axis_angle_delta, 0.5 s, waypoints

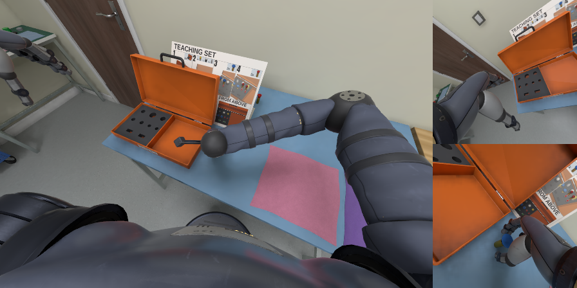R 424 73 35, 0 0 -100, 99 10 0, 45, tips 15 17 124, 23 77 126, 6 77 125, -10 40 66, -22 39 60. L 362 455 339, 0 0 -100, -100 0 0, 96, tips 15 12 123, 21 -106 124, 4 -106 125, -13 -107 122, -28 -104 102. Base. Head 9 57. Camera 119 11 550, 53 8 -84, 15 -99 0

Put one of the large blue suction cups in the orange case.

right position: 0.0 0.0 0.0; gripper: 2.7; thumb: -0.1 0.8 0.0; index: 0.0 -1.1 0.0; middle: 0.0 -1.0 0.0; ring: 0.0 0.0 0.1; little: 0.0 0.0 0.0
left position: 0.0 0.0 0.0
